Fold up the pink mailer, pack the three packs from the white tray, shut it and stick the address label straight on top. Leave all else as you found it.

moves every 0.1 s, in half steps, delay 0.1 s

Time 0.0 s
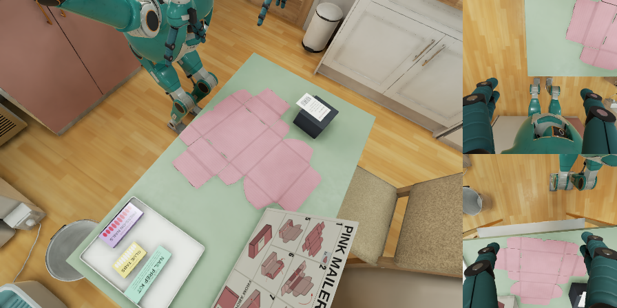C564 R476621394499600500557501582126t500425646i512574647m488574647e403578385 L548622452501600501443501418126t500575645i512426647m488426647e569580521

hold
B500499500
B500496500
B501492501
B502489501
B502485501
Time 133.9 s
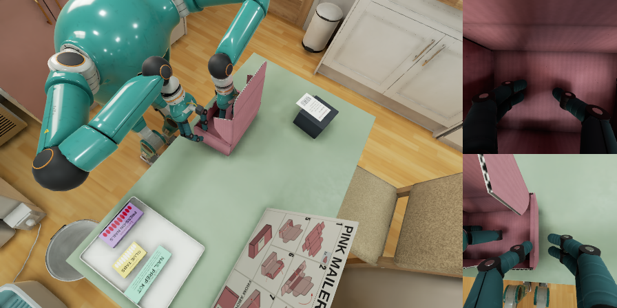C564 R490658342545588482453506412024t500479645i512521647m488521647e424615290 L518676371525596491448505415042t500529644i512472646m488467645e532594440

Lt500499501i500501500
hold
hold
R504508501
R506514501
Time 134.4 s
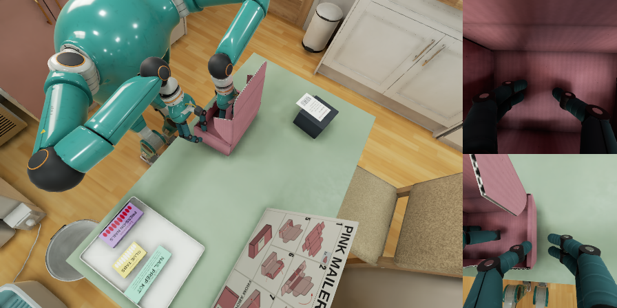C564 R489657341545588483453506412025t500479645i512521647m488521647e423615290 L518676371525597491448505415042t500528644i512472646m488467645e532594440

R504516501
R504516499 Lt500500501i500499500
R504516499
R502518499
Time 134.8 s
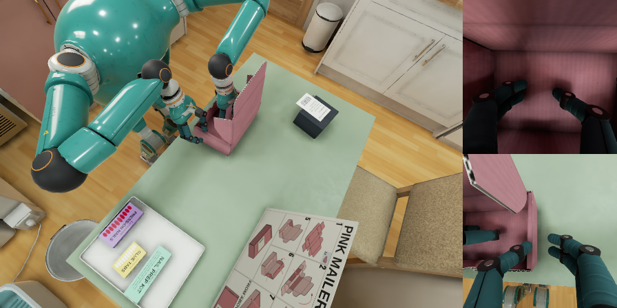C564 R490660342545588483453506412024t500479645i512521647m488521647e423616290 L518676371525596491448505415042t500529644i512472646m488467645e532594440

R502524499
R501528496t500498502
Rt500497502
Rt500496503 Li500501500
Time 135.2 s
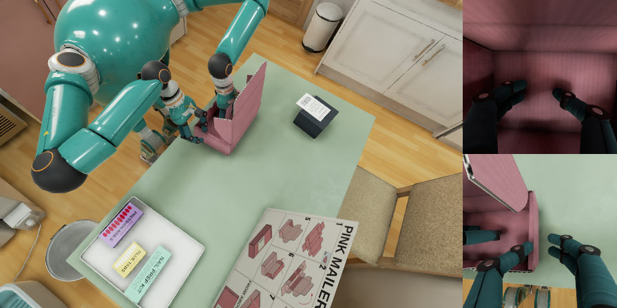C564 R490660342547587483454508412023t500481644i512521647m488521647e423617289 L518676371525596491448505415042t500529644i512472646m488467645e532594440

Rt500495503
hold
R501524496t500495504
Rt500494504
R501522496 Lt500500501i500499500m500502501
R501510494
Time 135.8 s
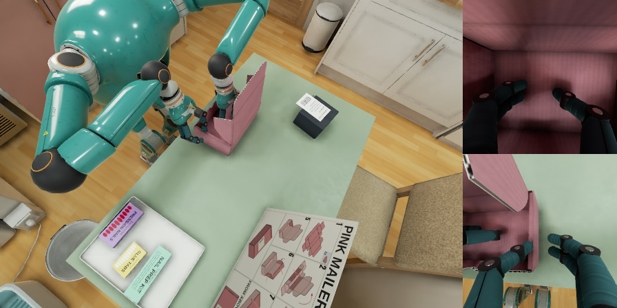C564 R490660342547587483454508412023t500481645i512521647m488521647e423617289 L518676371525596491448505415042t500529644i512472646m488467645e532594440

R499494494t500493503
R498476489
R499462487t500496501
R498472491t500502498 Lt500499501i500501500m500503501
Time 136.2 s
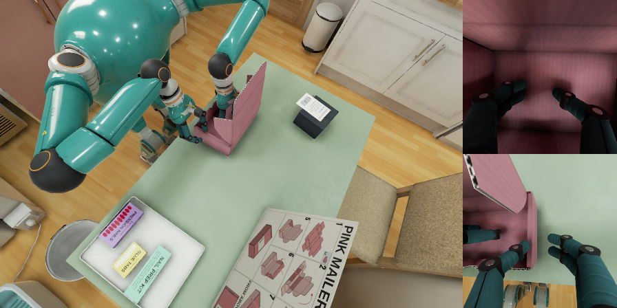C564 R489658341545588483453507412029t500475648i512521647m488521647e422615290 L518676371525597491448505415042t500529644i512472646m488467645e532594440

Rt500504498
Rt500504498
hold
R501502496501502502500t500497499i500504500m500504500 L505526505
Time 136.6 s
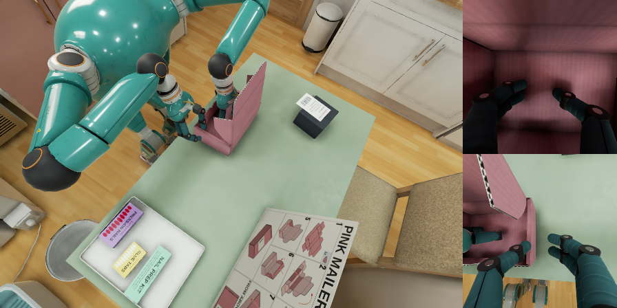C564 R489654340545588483453506412026t500478646i512521647m488521647e421613290 L518676371525597491448505415042t500529644i512472646m488467645e532594440

R491502486505514503500t500488500i500512500m500512500 L500506508t500501501i500498500m500502501
R481500477507526504500t500480500i500520500m500520500 L495482511t500504501i500496500m500500501
R474500473509530504500t500482500i500519500m500519500e472488497 L487454513t500506501i500494501m500498501
R469498474510532502500 L481430512
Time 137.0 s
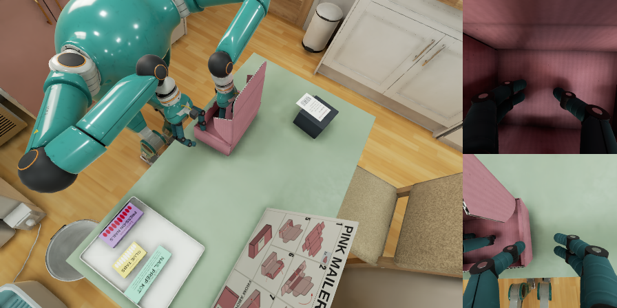C564 R485654336539590480440509421059t500461646i512537647m488537647e417612289 L517671372524597492448506415046t500532645i512469646m488468646e532592442

R469500474512532503500 L479424511
R472502473511532505500m500502500 L478424513
R474502471509532506500 L473434526e493476527
R475500475509530504500 L468448538e501486531
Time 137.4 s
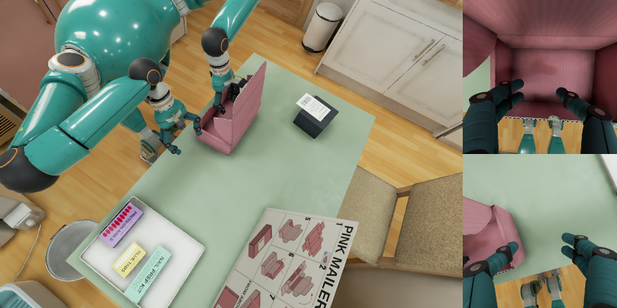C564 R479654331533592479424512436069t500456646i512543647m488543647e412611288 L512657375525597492448506415051t500535646i512467647m488467646e529586445

R483500486505518503500 L481472528
R493500494502506500500 L493490511
hold
L500502498
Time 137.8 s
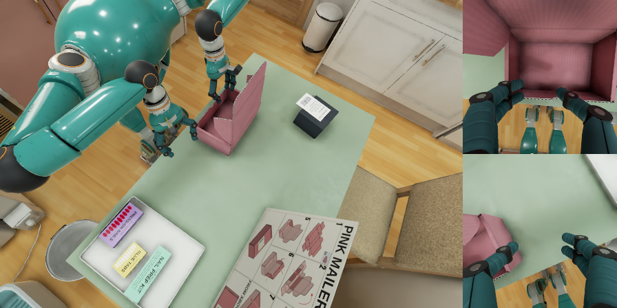C564 R476654328529593479417514445069t500456646i512543647m488543647e407611288 L509651380525597492448506415051t500535646i512467647m488467647e529584450

hold
hold
hold
R498500501
L500500500
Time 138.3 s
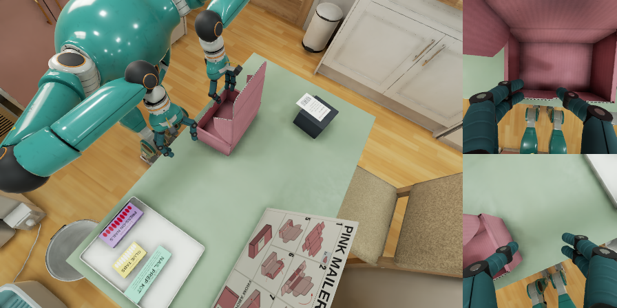C564 R476654328529593479417514445069t500456646i512543647m488543647e408611288 L509651380525597492448506415051t500535646i512467647m488467647e529584449

hold
hold
R500496500 L500496500
R500486500e506502499 L500486500e511510498
R500472500e509498498 L500472500499500498500e517510496
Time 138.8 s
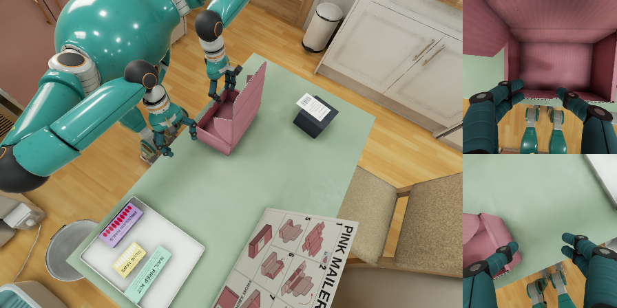C564 R476653329529593479417514445069t500456646i512543647m488543647e407611288 L509651380525597492448507415051t500535646i512467647m488467647e529584449

R502460500e508486500 L500460500e514498495
R500450500e508478502 L500450500e509490498
R498452500498500500500e508476502 L500450502e504486499
R500456500e505476503 L500456500e502482499
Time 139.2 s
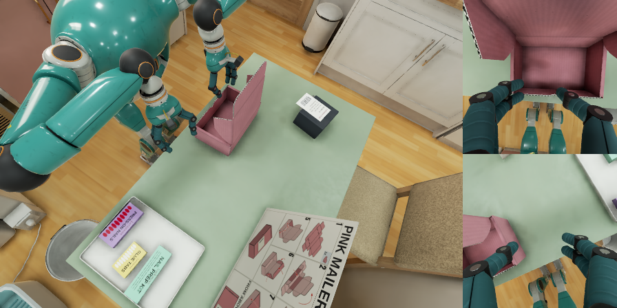C564 R476645328529593479418514445069t500456646i512543647m488543647e409608288 L509642380526596492448506415051t500535646i512467647m488467647e532584449

R500462500e501474502 L500462500e500478498
R500462500e499470504 L500462500e500474500
R500456500e497464503 L500456500e498468501
R500452500e497460505 L498452500e495466503
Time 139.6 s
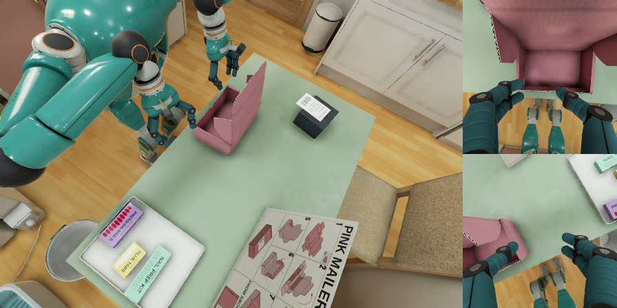C564 R476635328530593478418513445069t500456646i512543647m488543647e410602289 L509633380526596492449507415051t500535646i512467647m488467647e532579449

R500458502e497466505 L500460500498500500500e495470503
R500462502500500500500e495466505 L500462500e495470503
R500456500e492460508 L500456500e491464504
R500456500e492460508 L500458500e489466503
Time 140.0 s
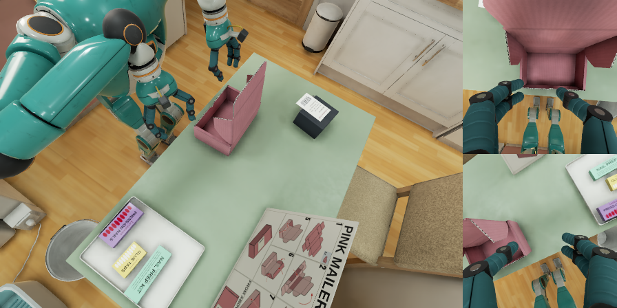C564 R476625329530593478418514445069t500456646i512543647m488543647e409594290 L508623380526596491448506415051t500535646i512467647m488467647e531572449

R500466500e492468508 L500468500502500500500e491476504
R502482499e489478510 L502482500e491484504
R502496499501500502500 L502496499501500502500e495496503
R500506500 L502506499e500506500
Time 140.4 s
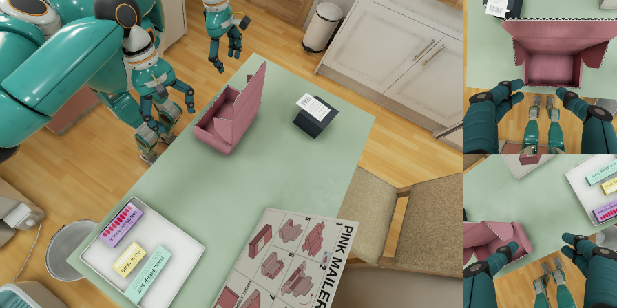C564 R476618328530593478418514445069t500456646i512543647m488543647e407587292 L508616380526596492448507415051t500535646i512467647m488467647e529566450

R500508500 Le503510497
hold
hold
R483510475510532502500t500498500i500502500m500502500e474484498 L500510533486504507500t500498500i500502500m500502500
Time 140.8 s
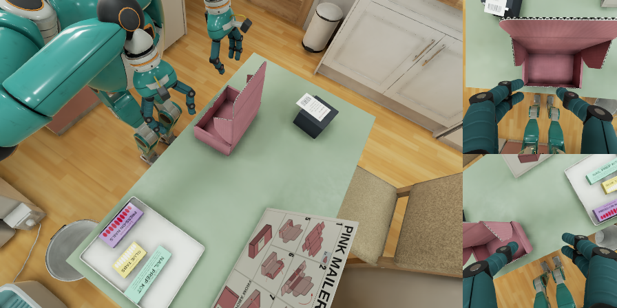C564 R476619328529593479417513445069t500456646i512543647m488543647e407586292 L509617380525597492448507415051t500535646i512467647m488467647e529567450

R469522449519566505500t500490500i500510500m500510500e454484495 L503526564474506514500t500490500i500511500m500510500
R465526440521578505500t500482500i500518500m500518500e450494494 L505534581469506517500t500488500i500513500m500512500
R465528440521578505500t500476500i500524500m500520500 L505534580469508519500t500488500i500513500m500512500
R464528438523578506500t500478500i500519500m500519500 L516538570469508519500t500488500i500513500m500512500
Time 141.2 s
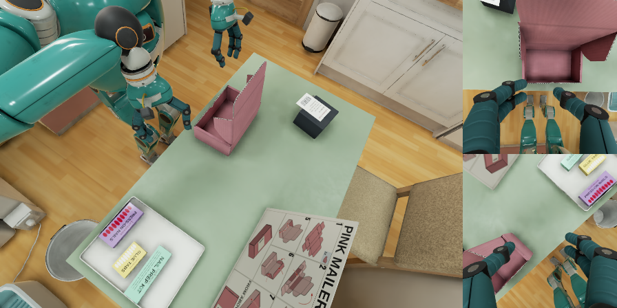C564 R470624318516597481402515489094t500444646i512555647m488555647e397585291 L509623392514595474445486418033t500526646i512476647m488475647e534575479

R462526437523578506500t500487500i500511500 L526540562471508518500t500489500i500506500m500511500
R462528437521578507500i500507499m500510499 L536546554471508518500t500495500i500507499m500505500
R464528438521578507500t500496499 L546550548471508518500t500498500i500502499
R464530438517578504500t500498500i500503500 L550552547471508518500t500495498i500506498m500503499
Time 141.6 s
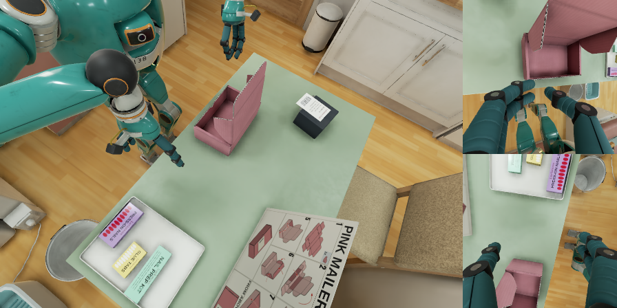C564 R462629306505599491409508542126t500427646i512571647m488571647e389585291 L513631404501589455444463426013t500515646i512485647m488486647e528581503

R462532437512578503500m500501500 L547546542473506516500t500498500i500502500m500503500
R462536437508580502500 L531528526482504508500t500495498i500503499m500504499
R462538437502580499500 Lt500492497i500506498m500507498
R462540437500580500500 L502500500t500501500i500499500m500500501
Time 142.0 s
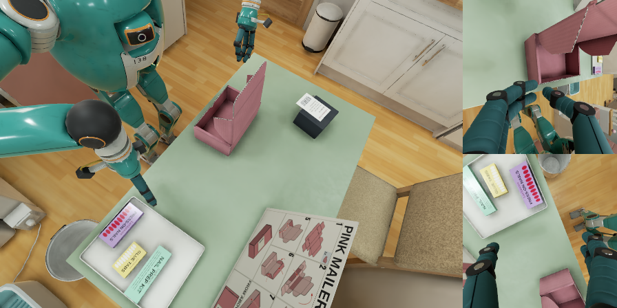C564 R454637293500600500449500586126t500425646i512574647m488574646e380584292 L522640412490579440446444437007t500512645i512488646m488488646e519582520

R461540439500582500500 Lt500503502i500498501m500498501
R461538439500582500500 Lm500497501
R459538439498580500500
R461540439498580500500
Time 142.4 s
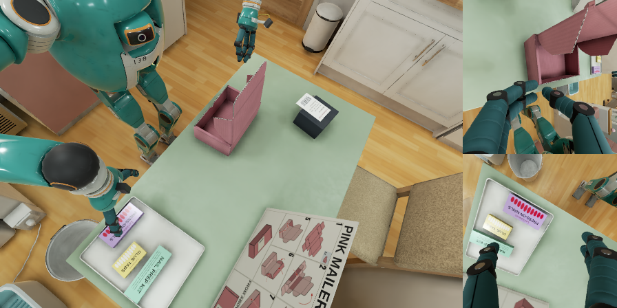C564 R445645280500600501508499600126t500425646i512574647m488574646e372583294 L522640412490579439446444437007t500512645i512489646m488488647e518582521

R465536442500576500500
R478522464500548500500
hold
hold
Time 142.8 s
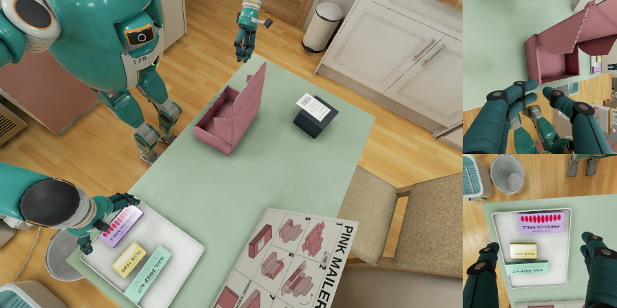C564 R438653268500600500556500583126t500425646i512574647m488574646e369583294 L522640412490579439446444437008t500513646i512488646m488488646e518582521

R500498500
R498504500
R493532504500502500500
R487564509
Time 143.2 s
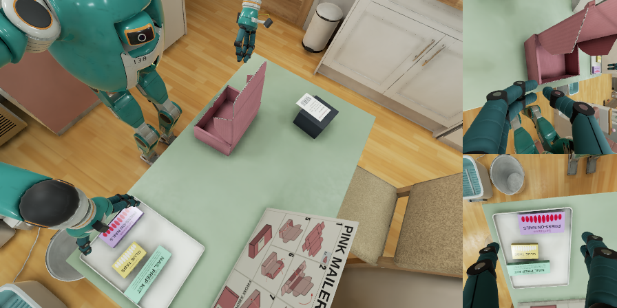C564 R438654268500600500556500583126t500425646i512574647m488574646e369583294 L522640412490579439446444437008t500513646i512488646m488488647e518582521

R485576511
R486568509500502500500
R493554504
R500540502
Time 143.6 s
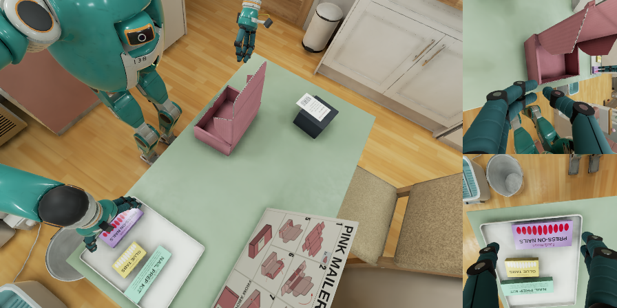C564 R435667270500600500558500582126t500425646i512574647m488574646e368586294 L522640412490579439446444437008t500513646i512488646m488488647e518582521

R500534500
R498530500
R500520500
R500506500
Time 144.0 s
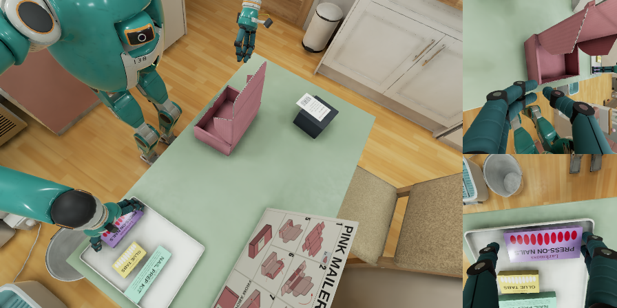C564 R435676271500600500558500582126t500425646i512574647m488574646e369591294 L522640412490579439446444437008t500513646i512488646m488488646e518582521

Rt500500499
hold
Rt500504500i500496500m500495501
R501498502t500512500i500488500m500487500
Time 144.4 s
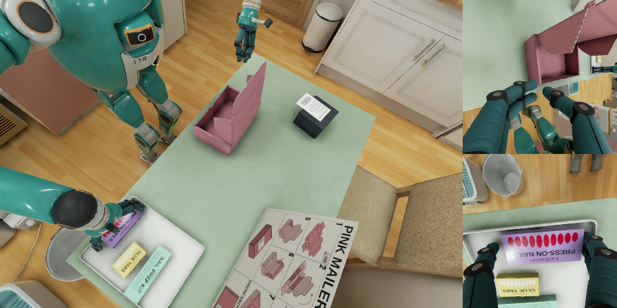C564 R435676271500600500558500582126t500426645i512573647m488573647e369591294 L522640412490579439446444437008t500513646i512488646m488488646e518582521

R503496503t500512500
Rt500511500i500489500m500489500
R502498500t500501502i500501501m500500501
Rt500506504i500497502m500496503
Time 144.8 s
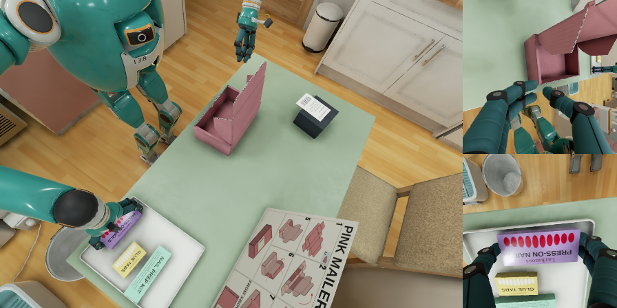C564 R435676271500600500558500582116t500432644i512565646m488565646e369590294 L522640412490579439446444437008t500513646i512488646m488488646e518582521

Rt500512504i500493503m500491503
Rt500513503i500490502m500489503
Rt500514502i500489502m500488502
hold
Rm500488502
R500496500
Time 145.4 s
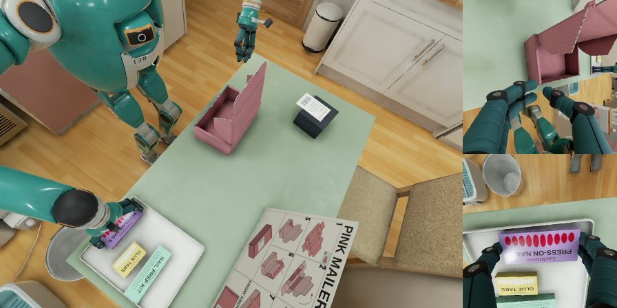C564 R435676271500600500558500582115t500433646i512565647m488566647e369590294 L522640412490579439446444437008t500513646i512488646m488488647e518582521

R500478500
R501456502
R508442516
R519434533500498500500
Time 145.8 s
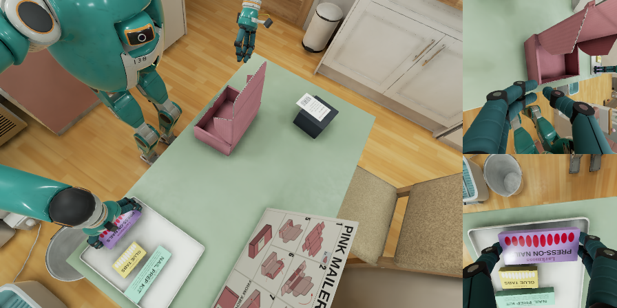C564 R435669272500600500558500582115t500433646i512565647m488565647e368587294 L522640412490579439446444437008t500513646i512488646m488488647e518582521

R526428543
R533432551
R540452565502498500500
R549474580502496500500e533512490
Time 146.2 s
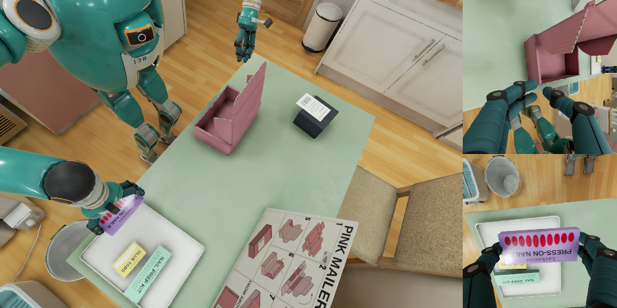C564 R441656280500600499557501582115t500433646i512565647m488565647e369583294 L522640412490579439446444437008t500513646i512488646m488488646e518582521

R553486587500496500500e542520488
R554492589500496500500e555530487
R554494589500496500500e565534487
R554496591502496500500e570534490
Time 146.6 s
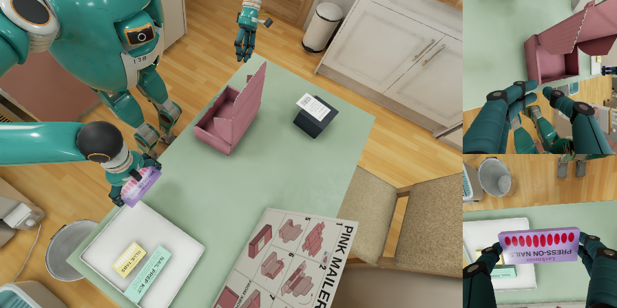C564 R452652298500600499555501584115t500433646i512565647m488565647e378588292 L522640412490579439446444437008t500513646i512488646m488488646e518582521

R554492589502496500500
R554494589502496500500
R554498591502496500500
R556492590500496498500
